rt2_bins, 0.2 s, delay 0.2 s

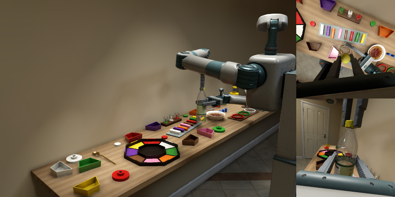R 574 -128 206, 29 96 0, 96 -29 -1, 66. L 572 -139 321, 0 0 -100, 47 -88 0, 34. Base. Camera -497 1540 764, 67 -69 -26, -72 -70 -1

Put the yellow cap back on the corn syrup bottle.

0 128 128 128 128 129 140 132 128 128 128 128 129 47 200 128 128 128
